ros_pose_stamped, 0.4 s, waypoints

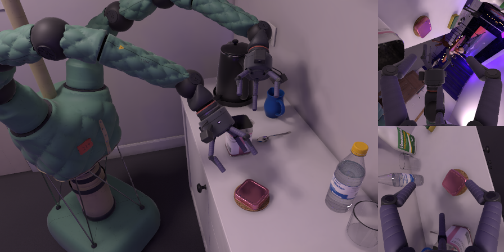R 777 44 125, 71 -11 -69, -47 -80 -36, 102. L 747 188 216, 36 -81 -47, 89 15 42, 102. Camera 1000 -475 687, -47 63 -62, 83 56 -6
right_pose: {position: {x: 0.7772, y: 0.0436, z: 0.1252}, orientation: {x: -0.867, y: 0.306, z: -0.386, w: 0.073}}
right_gripper: {position: 0.1020}
left_pose: {position: {x: 0.7471, y: 0.1882, z: 0.2160}, orientation: {x: 0.628, y: 0.582, z: -0.167, w: 0.489}}
left_gripper: {position: 0.1020}

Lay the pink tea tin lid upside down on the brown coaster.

finished: true
